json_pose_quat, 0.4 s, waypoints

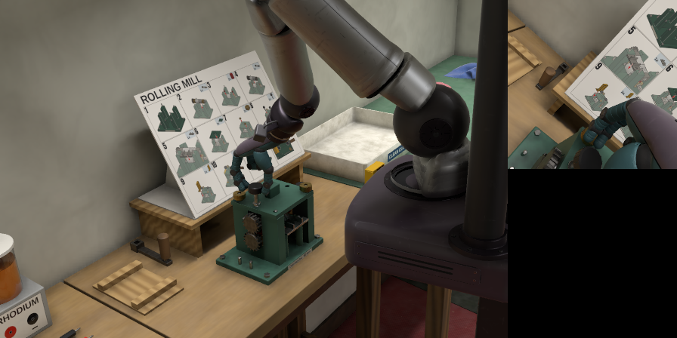R 455 -100 186, -1 -1 -100, 100 -6 -1, 39, tips 15 20 124, 23 74 125, 7 74 125, -10 40 66, -21 39 59. Camera -195 950 798, 48 -77 -42, -86 -50 -6
{"arm": {"position": [0.455, -0.100, 0.186], "rotation": [0.001, 0.729, 0.684, -0.007], "gripper": 0.039, "thumb": [0.015, 0.020, 0.124], "index": [0.023, 0.074, 0.125], "middle": [0.007, 0.074, 0.125], "ring": [-0.010, 0.040, 0.066], "little": [-0.021, 0.039, 0.059]}}

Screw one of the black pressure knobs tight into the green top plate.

{"arm": {"position": [0.454, -0.101, 0.187], "rotation": [-0.002, 0.288, 0.958, 0.002], "thumb": [0.015, 0.019, 0.125]}}
